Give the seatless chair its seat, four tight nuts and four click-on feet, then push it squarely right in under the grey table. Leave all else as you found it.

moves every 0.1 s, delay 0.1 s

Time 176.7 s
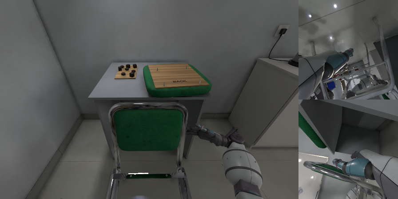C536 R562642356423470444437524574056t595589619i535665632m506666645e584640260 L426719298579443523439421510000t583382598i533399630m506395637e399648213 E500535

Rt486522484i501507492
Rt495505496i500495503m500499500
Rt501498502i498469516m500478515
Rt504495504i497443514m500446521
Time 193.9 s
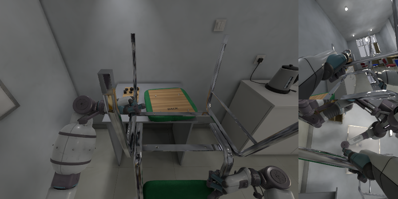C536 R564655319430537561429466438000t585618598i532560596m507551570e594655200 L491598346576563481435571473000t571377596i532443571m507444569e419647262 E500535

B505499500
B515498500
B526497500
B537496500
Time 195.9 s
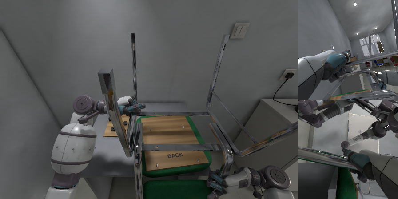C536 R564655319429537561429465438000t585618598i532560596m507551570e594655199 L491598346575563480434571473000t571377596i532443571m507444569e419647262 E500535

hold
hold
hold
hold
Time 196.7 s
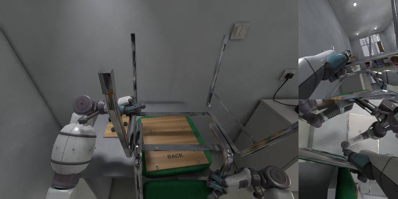C536 R564655319430537561429466438000t585618598i532560596m507551570e594655200 L491598346576563481435571473000t571377596i532443570m507444569e419647262 E500535

hold
R501498491500500500500 L500502492500500500500
R501501482 L500505484
R502503468 L498508471499500500500
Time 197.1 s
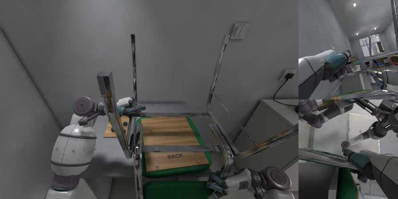C536 R564656317430538560429466439000t586617598i532560596m507551569e594655198 L491600344576562480435571474000t571377596i532443570m507444568e419647261 E500535

R501505459500501500500 L498509461499500500500
R502509451499501499500 L498513453499500500500
R502512448 L498515451499500500500e497515453
R502516449498501500500 L498517452e498514450
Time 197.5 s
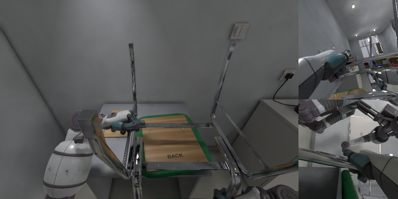C536 R565661301430538561428467438000t586617598i532559596m507551569e592653184 L492606328577561480436572474000t571377596i532443570m507444568e418653247 E500535

R502520451 L498520455498500501500
R501523457498501500500 L497524461
R501526465e506483466 L497527468
R501527475e512485476 L497527477
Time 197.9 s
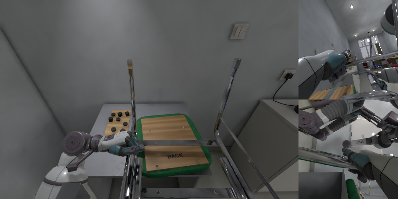C536 R565671283431539561428466440000t586617598i532559596m507551569e587649166 L492617311577560479436572473000t571377596i532443570m507444568e419658226 E500535

R502525482e507491486 L498524484
R501518486e499496491 L498518488
R500511486 L496511488499500501500
R498504483 L493503485
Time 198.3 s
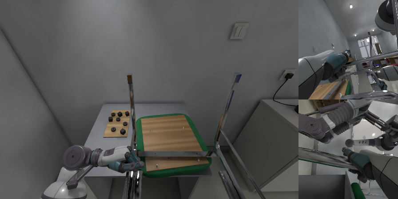C536 R565681276431539561428466440000t586617598i532559596m507551569e589645159 L492626305577560478436573473000t571377596i532443570m507444568e419660212 E500535

R495499482 L492498483
R494497483 L490495484
R493496483 L489496486
R493495486 L489494489
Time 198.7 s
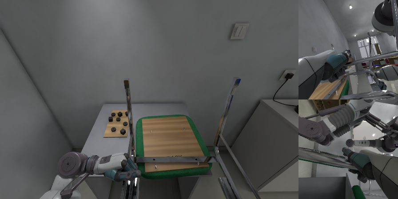C536 R562683269430539560428466439000t586617598i532559596m507551569e587643154 L489628298577559478437573473000t571377596i532443570m507444568e418659205 E500535

R493492490 L490491493
R496486498 L493484500
R498479508 L495478509e497500517
R501475522 L497474521500499502500
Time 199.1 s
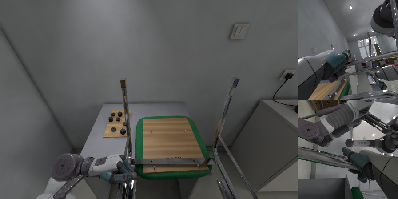C536 R560680268431539560428466440000t586617598i532559596m507550569e585642151 L487625296577559478437573473000t571377596i532443570m507444568e415659204 E500535

R504476534501500500500 L499475532500498502500
R506481545501499500500 L501479541501498502500
R507486552 L501483546501498501500
R507488556501499500500 L501485549501497501500e504495548
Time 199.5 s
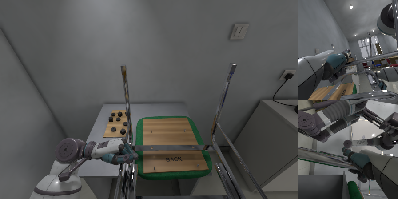C536 R561673283430539560429467438000t586617598i532559596m507550569e589646161 L487618310577560479436573474000t571377596i532443570m507444568e415658218 E500535

R507488556501498500500 L501486549e506494546
R507488553 L501486546501497502500e504492544
R506489549501499500500 L501487542501497502500
R505491537 L500488532501497502500
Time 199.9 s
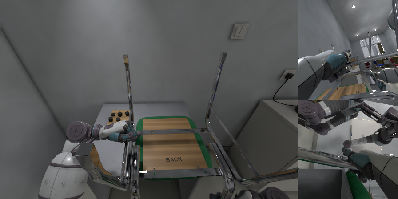C536 R562670305428538558431467436000t586617598i532559596m507551569e596652183 L488615329578560482437573473000t571377596i532443570m507444568e418656236 E500535

R504491524 L499490521
R503493510 L498493510
R502494502
hold
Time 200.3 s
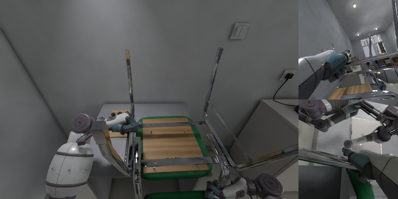C536 R563669314427537558431468435000t586617598i532559596m507551569e598653195 L489613337578560483437573473000t571377596i532443570m507444568e419654245 E500535

hold
R501501502 L497500502
R500508504 L496506503
R499515505499500500500 L496513504
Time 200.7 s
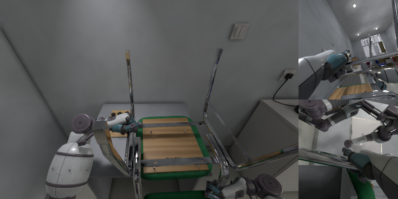C536 R563670315428537558431468435000t586617598i532559596m507551569e597653195 L489615338578561484437573473000t571377596i532443570m507444568e419654245 E500535

R499518505 L496516504499498502500
R500515503499500500500 L497514503
R501509501 L497508501500499502500
L498501500
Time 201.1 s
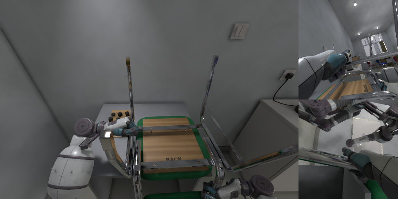C536 R562678316427536558432467434000t586617598i532559596m507550569e596654198 L488622339578561484438573472000t571377596i532443570m507444568e419655243 E500535

R502497499
hold
hold
R501497499 L497496499
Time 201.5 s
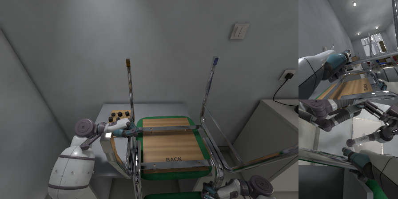C536 R562679317427537558432467434000t586617598i532559596m507550569e596654198 L488623339578561484437573472000t571377596i532443570m507444568e420655243 E500535

R501498499 L497497499
R501499499 L497498499
R502498499 L498498499
hold
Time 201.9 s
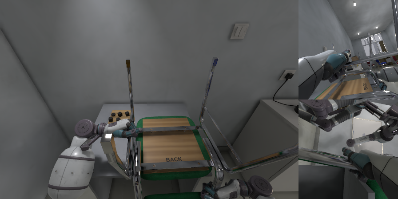C536 R562680316427537558432467434000t586617598i532559596m507550569e596654198 L488624339578561484437573472000t571377596i532443570m507444568e420655242 E500535

R502496499 L498496500
hold
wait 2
R502498499 L498497499
R502500499 L498499499
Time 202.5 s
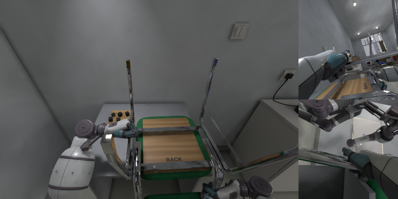C536 R562681316427537558432467434000t586617598i532559596m507550569e596654198 L488625339578561484437573472000t571377596i532443570m507444568e420655242 E500535

R501501499 L497501499
R501501500 L497500500
R502501500 L497501500
R502501499 L498501500
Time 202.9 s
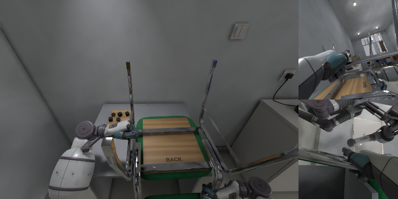C536 R562683316427537558432467434000t586617598i532559596m507550569e595655198 L488627339578561484437573472000t571377596i532443570m507444568e420655241 E500535

R502502499 L498501499
R501502499 L498500499
R502501499 L498500500
R502501499 L498500500
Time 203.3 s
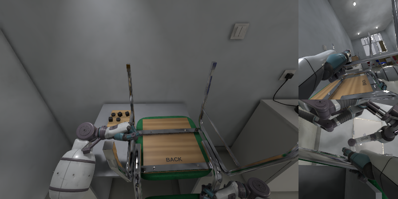C536 R562685316427537558432467435000t586617598i532559596m507550569e595655199 L488629339578561484437573472000t571377596i532443570m507444568e420656240 E500535

R502501500 L498501500
R501502499 L497501499
R501496498500500500500 L499496499500500500500
R501495499 L499496500499499500500
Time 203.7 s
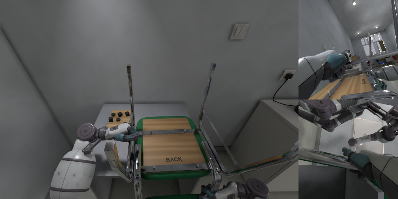C536 R562687317427537558432467435000t586617598i532559596m507550569e595655200 L488631339578561484437573472000t571377596i532443570m507444568e420656241 E500535

L499496500499499500500
hold
hold
hold
R502496501499501500500 L498496503499499502500
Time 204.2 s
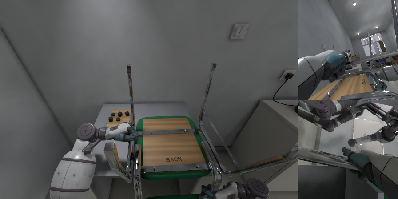C536 R562687316427536557432467434000t586617598i532559596m507550569e595655199 L488630339578561484437573472000t571377596i532443570m507444568e420656240 E500535

R502496503499502500500 L499496506499500502500
R502496504 L500496509499501501500
R502496505499503500500 L500496512
R502496506499503500500 L501496514499502501500
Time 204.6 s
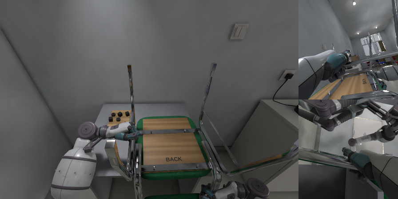C536 R562687317427537558431467435000t586617598i532559596m507550569e595655200 L489630341577561483437573473000t571377596i532443570m507444568e420655243 E500535

R502497507499503500500 L501497514
R503497506 L501497513499502502500
R503498505499502500500 L501498510498502502500
R502499502 L500499506
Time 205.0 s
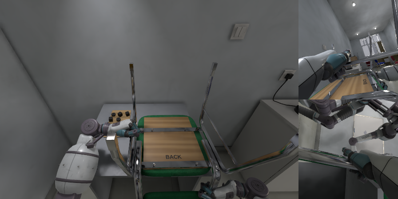C536 R562687320429537561429467438000t586617598i532559596m507551569e594655200 L489631345577561483437573475000t571377596i532443570m507444568e421654248 E500535

R502500500 L500500502
R502501499
hold
R502500499500500501500
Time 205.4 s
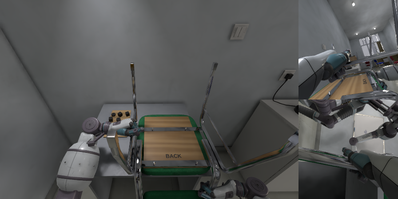C536 R562687321430537561428467438000t586617598i532559596m507551569e594655201 L489631346577561481436573475000t571377596i532443570m507444568e421653250 E500535

hold
L499500500499499501500
R501497499500500500500 L499497500500500500500
hold
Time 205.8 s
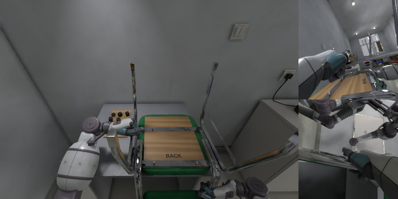C536 R562687320430538561429467438000t586617598i532559596m507550569e594655201 L489631346576562481435572475000t571377596i532443570m507444568e421653250 E500535

hold
hold
R501496499500500500500 L499497499500500500500
hold
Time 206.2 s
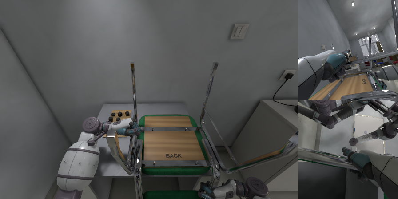C536 R562687320430537561429467438000t586617598i532559596m507550569e594655201 L489631346577561481436573476000t571377596i532443570m507444568e421653250 E500535

hold
hold
R500496498500500500500 L499497499500500500500
hold
R501496499
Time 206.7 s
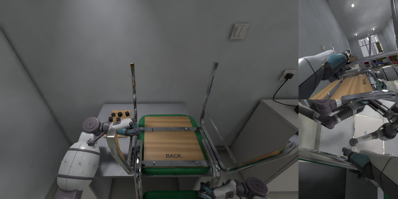C536 R562687320429537560429467437000t586617598i532559596m507550569e594655201 L489630346577560481436574476000t571377596i532443570m507444568e421653250 E500535

hold
R500499500t498500501i500499493m501503495 L499499499t499499500i501498496m500498495
Ri500502501m501500507 Lt500499500i500501505m500502506
Ri500515520m500509538 Lt502501501i499495533m500496537
Rt499500501i501536532m500540563 Lt508504502i500466557m500466565
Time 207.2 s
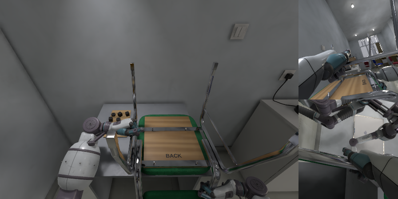C536 R562687320429537560429468437000t585618598i532559597m507550570e594655201 L490630346577560481437574477000t572377596i532444569m507445567e421653250 E500535

R499501499i501536527m500552556 Lt510505502i501453551m500455557
Rt499501500i501527513m500540528 Lt509504501i502459526
Rt499500500i501514503m500518507 L500501500t505502501i501481506m500481509
Rt499500500i501509501m500510501 Lm500488503
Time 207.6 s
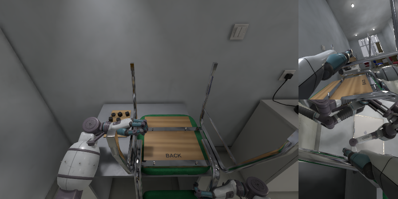C536 R562686320429537560429467437000t584618598i532596629m507595636e594655201 L489630346577561481436573476000t581381598i533404629m507407634e421653250 E500535

R500501500i501505501
R504500498 L497498502499499502500i500501500
R508500494500501500500i501500500 L493495504498498502500
R513496487i501499500 L486488506
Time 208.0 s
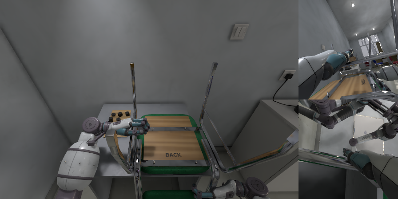C536 R563686320429537560429467437000t583618598i533605631m507605637e594655201 L489630346577561481436573475000t583382598i533399630m507396637e420653250 E500535

R517491481i501498500 L480481506
R520487479500500500500i500497500 L476476507
R520487478i499497499 L475475508
R520487478 L475477508
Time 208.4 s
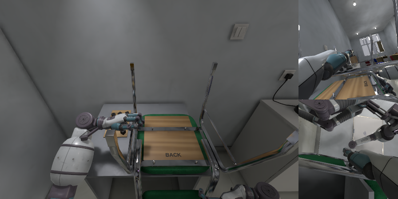C536 R569683313430537561428467438000t583618598i534603631m507605637e597653194 L481623349576562481435572474000t583382598i533400630m507395637e416650253 E500535

R520487479 L475477508
R516489482 L475477508
R511492488 L475478507
R506496493 L480482506
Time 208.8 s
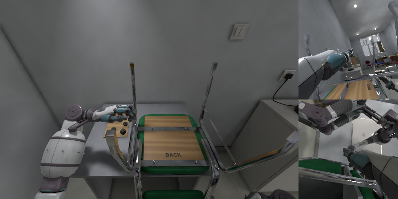C536 R578678305430537561428467438000t583618598i533601630m507605637e601650187 L471614352576562481435572474000t583382598i533400630m507395637e410646259 E500535

L486488505
L492493503
hold
hold
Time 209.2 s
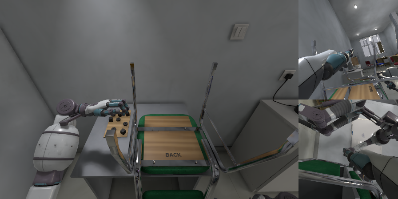C536 R579677303430537561429467438000t583618598i533601630m507605637e602650185 L464608354576562481436572474000t583382598i533400630m507395637e406643262 E500535

hold
Lt502501501i500499502
Lt512520513i498495511m499509497
Lt510557537i494484521m499527488
Lt481592550i492476519m500541473
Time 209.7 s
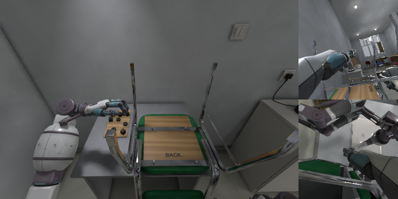C536 R579677303430537561429467438000t583618598i533601630m507605637e602650185 L464608354576562481435572474000t591393607i532395638m507401635e406643262 E500535

Lt430608539i492483510m502538467
Lt432577518i494494503m501520474
Lt455539500i497496499
Lt485514496m501502492
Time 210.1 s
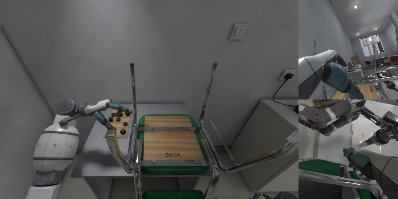C536 R579677303430537561429467438000t583618598i533601630m507605637e602650185 L464608354576562481435572474077t531506655i522373654m508443600e406643262 E500535

Lt494505498m501502494
hold
Lm500501498
hold
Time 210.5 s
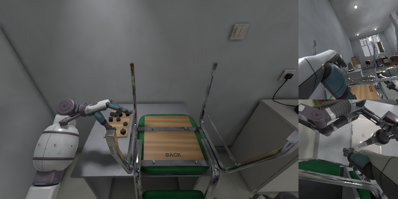C536 R579677303430537561429467438000t583618598i533601630m507605637e602650185 L464608354576562481435572474083t522513652i522375654m509445593e406643262 E500535

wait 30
L499502504500499502500t499493501i499502500
L498505509500497505500t499489501i499506500
L496509515500495509500t500487501i500508500
L495513521500493513500t500489501i500506499
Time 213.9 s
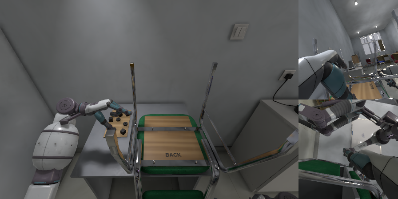C536 R579677303430537561429467438000t583618598i533601630m507605637e602650185 L464610357574565483433569472070t521505653i521384656m508445593e405642263 E500535

L494516526500492515500t500490500i500504498
L494518528500491516500t500489500i500504499
L494518529500490517500t500489500i500507500
L494517529500490517500t500489500i500509500
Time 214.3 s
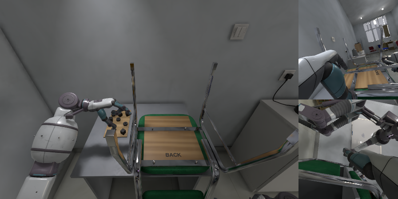C536 R579677303430537561429467438000t583618598i533601630m507605637e602650185 L461617368560579490424553463053t521491653i522390655m508445593e400638267 E500535

L495518528501491517500t500490500i500511500
L494518528501490517500t500490500i500510500
L494518529500490517500t500502500i500500499
L495519529500490517500t500497499i500505499m500500499e500489515
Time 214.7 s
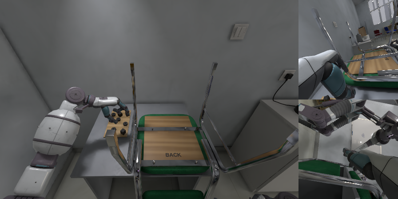C536 R579677303430537561429467438000t583618598i533601630m507605637e602650185 L457625380540591496419533452035t521479653i522403655m508445593e396632272 E500535

L495519529501491517500t500501500i500502500m500501500
L496519529501491517500t500496500i500505500m500500501
L495519529501491517500m500500501
L496521528501491517500t501490499i501509499m500500497
